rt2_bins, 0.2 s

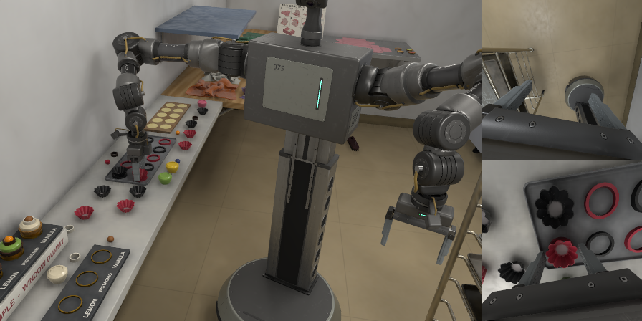R 328 -477 878, 0 0 -100, -91 -42 0, 64. L 474 441 1046, 0 0 -100, 0 -100 0, 110. Base. Camera 1325 421 1644, -79 -39 -47, -47 88 6

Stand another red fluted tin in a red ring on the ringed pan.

0 131 128 147 128 128 128 108 128 128 128 128 128 128 0 128 128 128
